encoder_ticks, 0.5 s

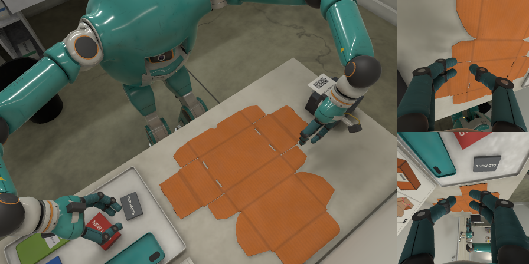R joints 77 90 -23 80 -60 90 26, 561 -372 138, 16 56 -82, -98 19 -6, 23, tips 0 -21 146, 12 20 147, -12 20 147. L joints 128 64 -89 70 -59 77 -58, 642 174 82, 0 -34 -94, 1 -94 34, 22, tips 0 21 146, 12 -19 147, -12 -19 147. Torso joints 293. Base. Camera 820 -270 794, -45 24 -86, 55 84 -5
2922,3076,1784,2963,1361,3068,2345,23,0,-21,146,12,20,147,-12,20,147,3503,2774,1031,2846,1378,2926,1387,22,0,21,146,12,-19,147,-12,-19,147,293,0,0,2048

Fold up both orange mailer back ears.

3103,2914,1589,2910,1283,3053,1943,23,0,-20,146,12,20,147,-12,20,147,3502,2773,1031,2845,1378,2925,1387,22,0,20,145,12,-19,147,-12,-19,147,295,0,0,2048
